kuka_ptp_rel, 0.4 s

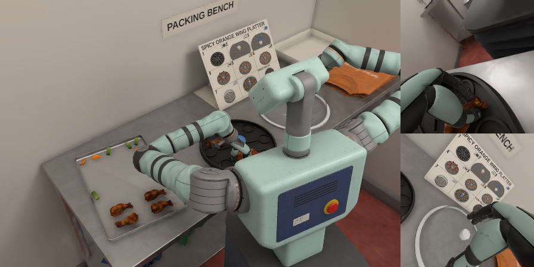R joints 53 115 -25 130 -108 74 -153, 423 -332 241, 0 0 -100, 100 0 0, 81, tips 13 -10 103, 18 89 104, 3 90 105. L joints 73 35 -65 109 116 -83 -16, 354 -21 23, 4 8 -100, 53 84 9, 14, tips 12 -26 104, 18 -51 105, 3 -53 105. Torso joints 208. Base. Camera -468 505 1024, 68 -31 -66, -42 -91 -1

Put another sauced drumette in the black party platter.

R: PTP_REL {A1 0.00, A2 -0.04, A3 0.02, A4 0.00, A5 -0.04, A6 0.05, A7 0.00}
L: PTP_REL {A1 -0.10, A2 -0.04, A3 -0.03, A4 -0.14, A5 -0.08, A6 0.03, A7 -0.17}
L: GRIP(18.1)
L: SET_thumb({thumb_x -1.2, thumb_y 12.3, thumb_z 2.2})
L: SET_index({index_x 0.2, index_y -7.6, index_z 1.0})
L: SET_middle({middle_x -0.1, middle_y -5.6, middle_z 0.9})
